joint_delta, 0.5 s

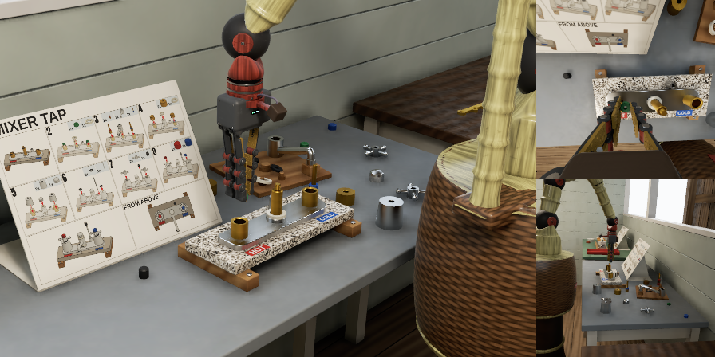R joints -46 13 36 99 -1 32 36, 383 358 145, 0 -1 -100, 18 -98 1, 19. Torso joints 290. Base. Camera -809 1242 810, 72 -57 -40, -60 -80 4

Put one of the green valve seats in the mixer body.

R471519510492512479518481 B500500500
